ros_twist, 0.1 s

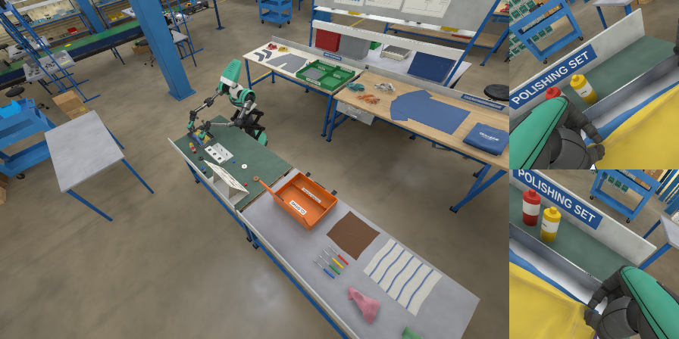R 701 -110 57, 2 18 -98, 100 6 3, 0, tips 16 41 122, 17 57 124, 7 45 64, -10 42 57, -22 41 51. L 697 83 58, 2 -18 -98, -100 9 -4, 0, tips 14 -36 124, 17 -50 124, 6 -45 64, -10 -42 57, -22 -41 52. Base. Camera 1314 1932 1656, -35 -52 -78, -74 67 -12

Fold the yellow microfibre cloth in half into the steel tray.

right_twist: {linear: {x: 0.000, y: 0.000, z: 0.000}, angular: {x: 0.00, y: 0.00, z: 0.00}}
right_gripper: {position: 0.016}
right_thumb: {thumb_x: 0.000, thumb_y: -0.055, thumb_z: 0.006}
right_index: {index_x: -0.001, index_y: 0.050, index_z: 0.009}
right_middle: {middle_x: -0.005, middle_y: 0.000, middle_z: 0.017}
right_ring: {ring_x: 0.001, ring_y: -0.010, ring_z: 0.029}
right_little: {little_x: -0.005, little_y: -0.004, little_z: 0.016}
left_twist: {linear: {x: 0.000, y: 0.000, z: 0.000}, angular: {x: 0.00, y: 0.00, z: 0.00}}
left_gripper: {position: 0.016}
left_thumb: {thumb_x: 0.000, thumb_y: 0.058, thumb_z: 0.007}
left_index: {index_x: -0.006, index_y: -0.074, index_z: 0.004}
left_middle: {middle_x: 0.000, middle_y: 0.002, middle_z: 0.018}
left_ring: {ring_x: 0.000, ring_y: 0.002, ring_z: 0.010}
left_little: {little_x: 0.000, little_y: -0.004, little_z: 0.021}
cmd_vel: {linear: {x: 0.000, y: 0.000}, angular: {z: 0.00}}
